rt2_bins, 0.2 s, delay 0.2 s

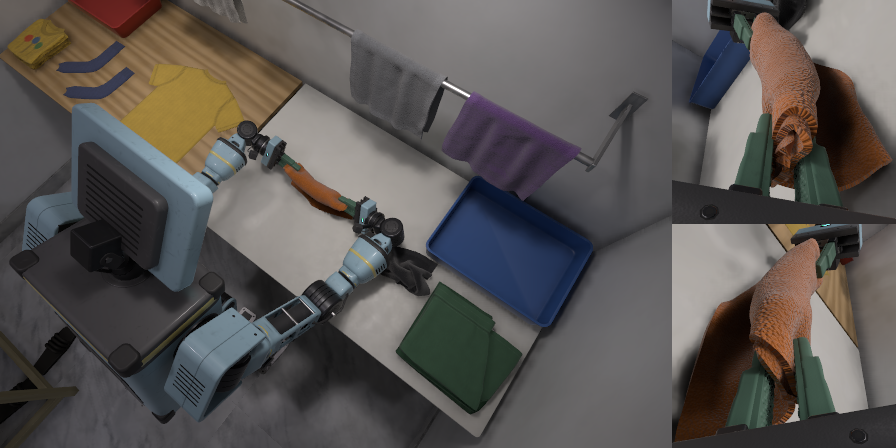R 603 -145 91, 3 97 -26, 43 22 88, 16. L 606 61 92, 4 -96 -27, -43 23 -87, 15. Base. Camera 213 -483 1267, 25 25 -94, 61 -79 -5

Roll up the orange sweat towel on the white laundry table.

0 139 128 118 115 106 129 229 138 128 118 143 107 127 231 128 128 128
